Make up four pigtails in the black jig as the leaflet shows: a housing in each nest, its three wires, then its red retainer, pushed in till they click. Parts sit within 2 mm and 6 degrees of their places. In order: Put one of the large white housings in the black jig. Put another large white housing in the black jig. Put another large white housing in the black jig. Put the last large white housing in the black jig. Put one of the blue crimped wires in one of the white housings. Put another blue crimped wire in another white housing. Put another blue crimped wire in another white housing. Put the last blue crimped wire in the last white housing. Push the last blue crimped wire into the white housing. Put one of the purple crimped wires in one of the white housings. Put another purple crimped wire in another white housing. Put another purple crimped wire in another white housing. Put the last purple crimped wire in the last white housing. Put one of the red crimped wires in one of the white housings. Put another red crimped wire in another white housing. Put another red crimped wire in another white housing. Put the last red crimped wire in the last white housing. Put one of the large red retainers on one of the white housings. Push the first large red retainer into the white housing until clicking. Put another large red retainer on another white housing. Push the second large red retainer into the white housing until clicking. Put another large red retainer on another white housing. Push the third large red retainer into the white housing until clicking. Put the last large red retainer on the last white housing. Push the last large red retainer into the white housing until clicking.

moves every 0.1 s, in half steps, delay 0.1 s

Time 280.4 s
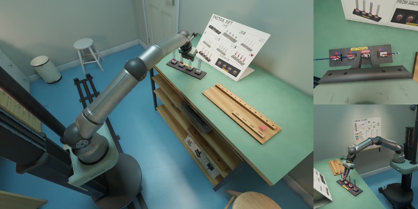C550 R549652470532587538576500435024e474596378

R499538496
R500520498
R500508500
hold
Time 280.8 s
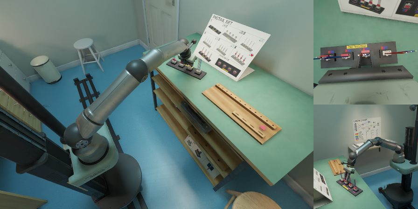C550 R549660470532587538576500435024e474596377

hold
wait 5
R497500497
R494502493498500502500
R494506493
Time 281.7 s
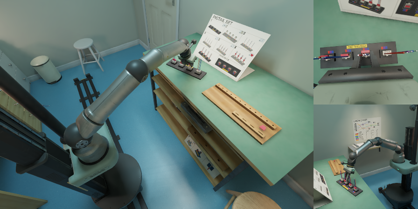C550 R548660469532587538576500435024e474595377

R498510498
R500508500
R500508500
R500506500
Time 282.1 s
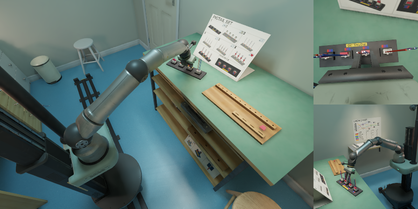C550 R548662469531587537576501435024e475596377

hold
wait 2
R500500500
R500502500500500500510
R500502500500500500507
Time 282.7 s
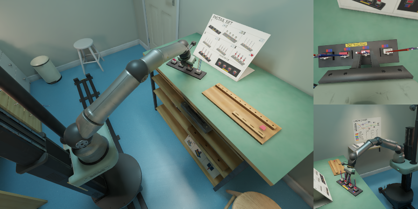C550 R548662469531588537576501435024e475596377

hold
hold
hold
hold
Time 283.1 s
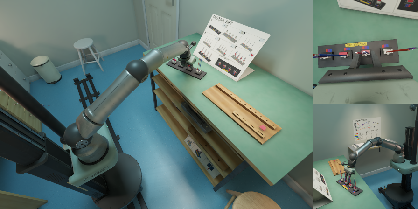C550 R548662469531588537576501435031e475596377

hold
R505496505
R508494510
R509496512500500498500
R509496512
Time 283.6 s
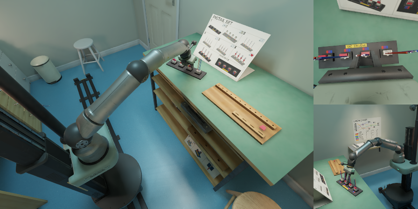C550 R549661470531587537576501435031e475599379

R506496507
hold
hold
R500502500500500500469
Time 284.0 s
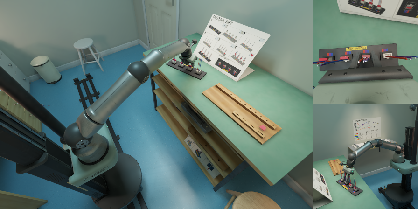C550 R550661472532587537576500435031e475600380

hold
hold
R500500500
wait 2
R500510500
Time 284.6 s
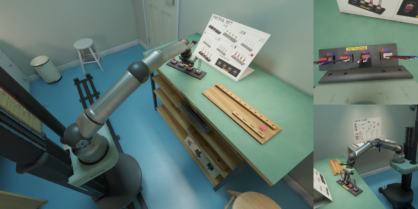C550 R550661471532587537576500435024e475600380

R500518500
R500528500498500502500
R500534500
R500524500
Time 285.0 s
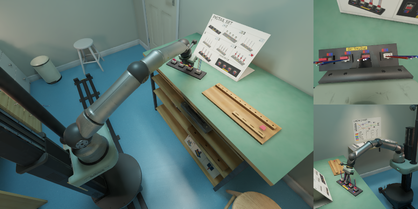C550 R550661472532587538576500435024e475600380

R500512500
R500502500
R500494500
R500492500
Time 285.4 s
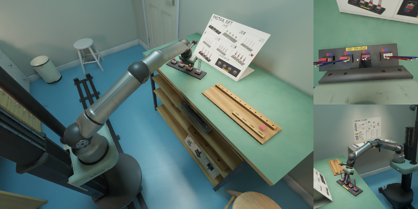C550 R550661472531588537576500435024e475601380

hold
hold
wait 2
R500504500
R500506500500500500510
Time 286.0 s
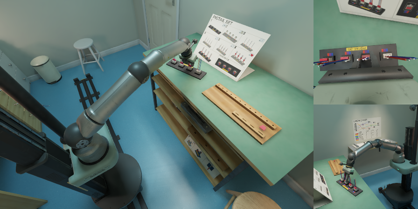C550 R550660472531588537576500435024e475601380

R500504500500500500508
hold
hold
hold
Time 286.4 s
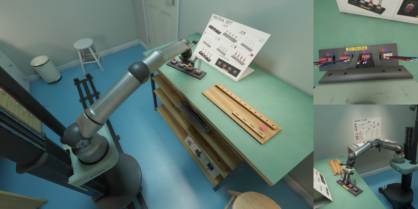C550 R550661472531588537576500435034e475601380

hold
hold
hold
R486488483e501468475
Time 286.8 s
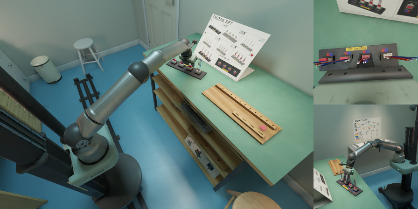C550 R550661472531588537576500435032e475601380

R477476462
R487474431503504497500
R502490407503506495504
R513498393505506493500
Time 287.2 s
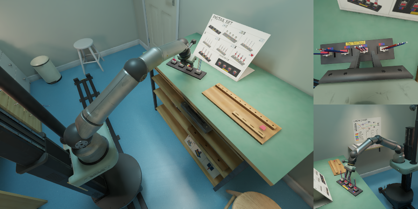C550 R548657461533587537575500434032e473585367

R515504394505506493500
R517506392505506495500
R519504391505506495500
R519504391505506493500
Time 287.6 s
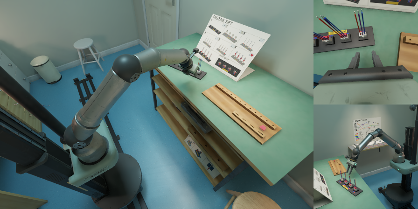C550 R551658437540583539572499430036e470573351

R519506395505508493500
R530504397505508493500
R541504401505506493500
R550504403506506492500
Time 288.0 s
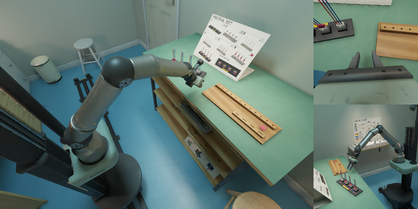C550 R557659414547579540567497426036e469569338

R557504405506508492500
R559504407506508492500
R559502407506506492500
R561502406506506492500
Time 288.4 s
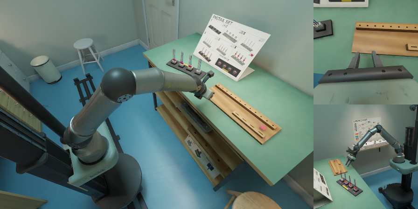C550 R569660392554574541563497423036e473572323

R561502408506506492500
R569502415506506492500
R577500423506508492500
R585502432506508492500
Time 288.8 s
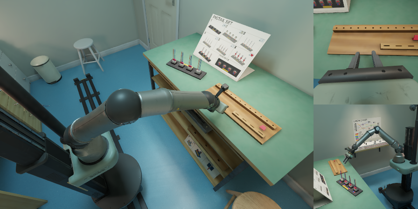C550 R584660373559569542559497420036e478580309

R587502433506506492500
R589502433508506492500e536578451
R587500433508506492500
R587500433506506492500
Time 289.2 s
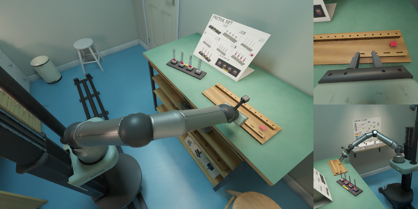C550 R603660358565563542555499417036e486597299

R583500440506506492500
R565500453505504493500
R544500466503504495500
R523498483
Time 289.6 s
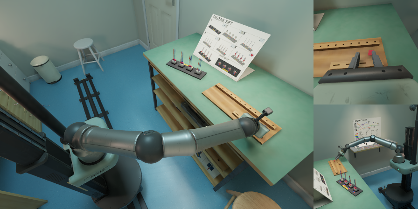C550 R619660346569558542552500415036e492611298

hold
hold
hold
hold
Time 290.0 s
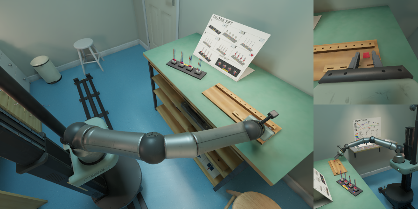C550 R621660344570558542552500414036e493612299

hold
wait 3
R507516505
R512530508500498500500
R512534508
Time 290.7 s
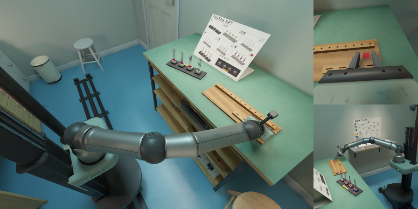C550 R622663345570558542552500415036e494615300

R510522506
R507512505
hold
hold
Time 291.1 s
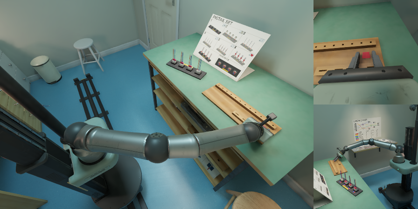C550 R623667346570558543552500415036e495618301

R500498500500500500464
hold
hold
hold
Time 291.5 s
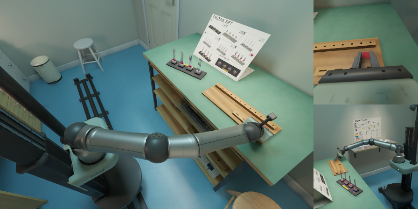C550 R623667346570558543552500415024e495618301

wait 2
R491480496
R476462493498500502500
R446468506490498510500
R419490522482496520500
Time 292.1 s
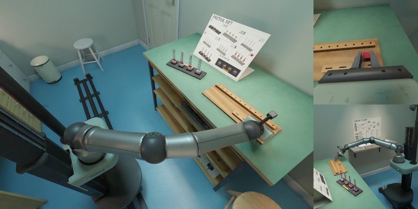C550 R617661346568561541553499415025e492609299

R404502528477494526500
R402510528476494528500
R407514533476494528500
R414512538476494528500e480452539
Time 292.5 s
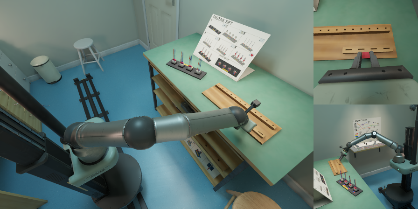C550 R597662353553579531557495418024e484590305

R423510540476492530500e491468543
R432510542476492530500e499480549
R434510546478494530500
R436510545478494530500
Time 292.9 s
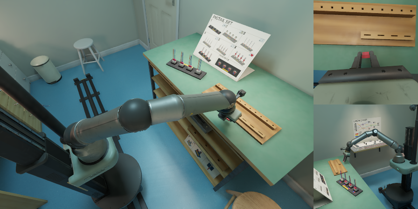C550 R581665361533593519562494422024e483584315

R442508550478492532500
R447508557478492532500
R451510562478492532500
R453508564480490529500
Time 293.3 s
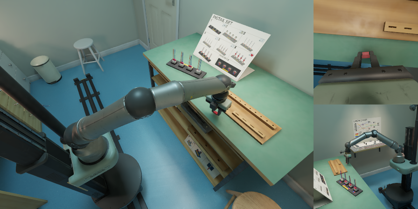C550 R569666373510599504568497426024e486587328

R458512559481492527500
R464512549485494524500
R480518529491496514500
R494522510
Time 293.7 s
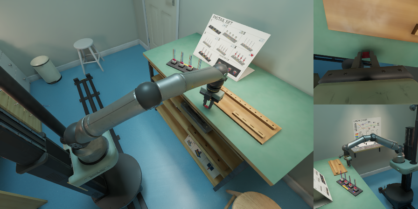C550 R561669384493600493572500430024e489595341

R500514502
hold
hold
hold
R500500500500500500511
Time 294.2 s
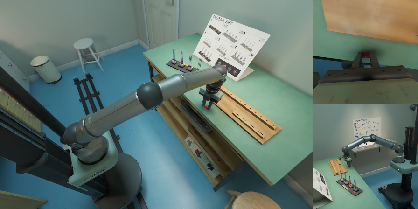C550 R561671384493600493572500430024e490596341

hold
hold
hold
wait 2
R500478500502500500500
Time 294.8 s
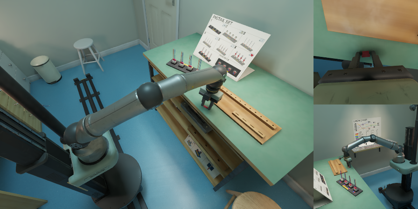C550 R561671384493600493572500430035e490596341

R502458500503500497500
R500464498511500487500
R498484498520500479500e472446441
R495492495525500476500e471444433
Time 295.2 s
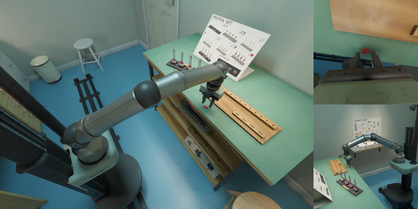C550 R561665384500600500572500430035e486588334

R495498497527500475500
R495498497527500475500
R497500497525500476500
R497500497525500476500
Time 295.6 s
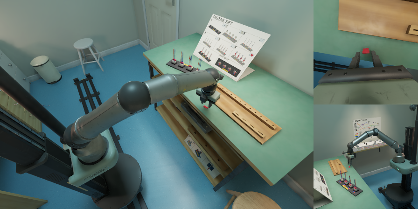C550 R561664383519596519572500430035e478578322

R495498497527500475500
R495498495525502476500
R495496497523502476500
R497498497520500481500
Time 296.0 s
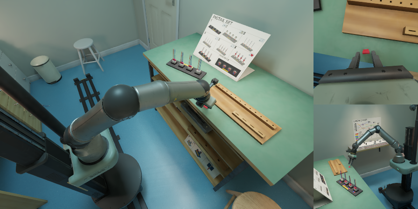C550 R560664382536586536571500429035e472572313

R497498497514500489500
R500500498507500494500
hold
hold
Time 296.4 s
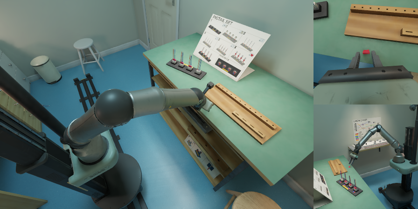C550 R559663382543579544571500430035e471572309

hold
hold
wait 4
R503516505
R508530508498500500500
